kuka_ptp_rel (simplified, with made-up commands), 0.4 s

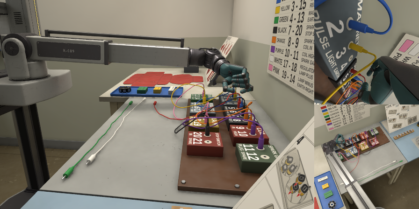R joints -11 85 307 -71 -68 9, 907 -44 98, -12 -92 -38, 99 -11 -4, 6, tips 18 30 104, 18 65 105, 6 36 87, -9 31 78, -18 32 70. Torso joints 609. Base. Camera 797 -886 314, -20 93 -30, 98 20 -2

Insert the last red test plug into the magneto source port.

PTP_REL {A1 -0.73, A2 2.14, A3 -7.3, A4 0.72, A5 -1.40, A6 -1.90}
GRIP(5.5)
